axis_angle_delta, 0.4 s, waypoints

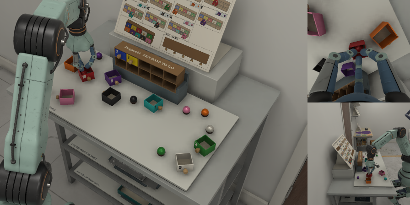R 437 267 869, 2 -1 -100, 94 35 2, 11, tips 0 -14 147, 12 6 147, -11 6 147. Base. Camera -250 -589 1732, 57 43 -70, 63 -78 3

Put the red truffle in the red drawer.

position: -0.1 0.2 -0.7; rotation: 0.12 0.28 0.95 3.7; gripper: 0.0; thumb: 0.0 0.7 -0.3; index: -0.8 -0.4 -0.4; middle: 0.8 -0.5 -0.4
base: 0.0 0.0 0.0
